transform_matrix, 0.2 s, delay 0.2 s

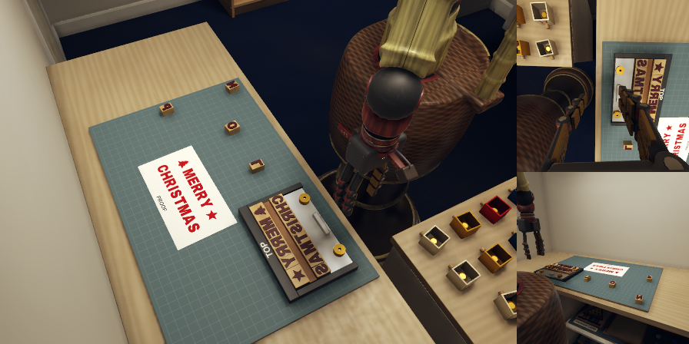R 396 254 160, 1 0 -100, 100 -1 1, 62. Base. Camera 821 562 887, -31 -51 -80, -86 52 0
matrix: 0.010 1.000 0.006 0.396 1.000 -0.010 0.005 0.254 0.005 0.006 -1.000 0.160; gripper: 0.062
base: 0.000 0.000 0.000

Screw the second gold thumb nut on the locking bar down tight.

matrix: 0.011 1.000 -0.001 0.388 1.000 -0.011 0.002 0.249 0.002 -0.001 -1.000 0.168; gripper: 0.080
